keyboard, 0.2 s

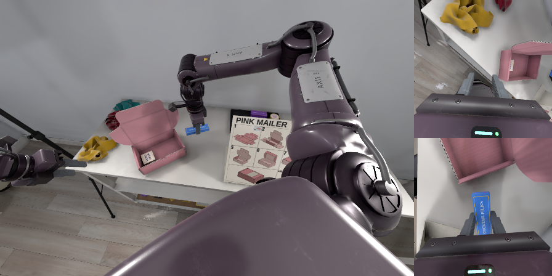R -47 493 430, 0 100 1, -29 0 96, 33. L -453 447 205, 20 90 39, 81 -37 46, 41. Base. Head -33 53. Camera 612, 0 80 60, 100 0 0

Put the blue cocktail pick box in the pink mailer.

R> a50 s25 q5 x12
